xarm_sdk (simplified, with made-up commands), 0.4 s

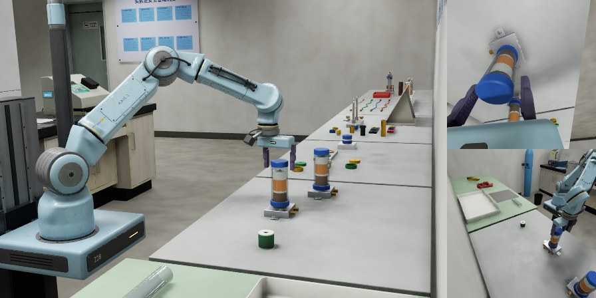R 523 376 152, -1 0 -100, -99 13 1, 72. Camera 967 -1145 498, -35 92 -18, 93 36 -3
arm.set_servo_cartesian([522.6, 375.8, 152.1, 179.5, 0.1, -97.5])
arm.set_gripper_position(850)

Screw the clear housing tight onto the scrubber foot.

arm.set_servo_cartesian([521.4, 373.0, 152.1, 179.4, 0.1, -92.3])
